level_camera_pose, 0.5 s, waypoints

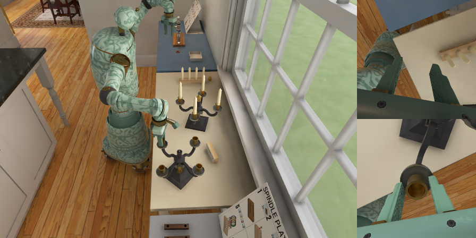R -80 847 765, 3 100 -2, -20 -1 -98, 39. L -68 686 1698, 0 100 0, 86 0 -51, 44. Base. Camera 1023, 0 68 74, 100 0 0
R480712441503600498480499402039 L483672674500600500586500449044 B500500500

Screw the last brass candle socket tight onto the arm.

R480712441503600498580496440039
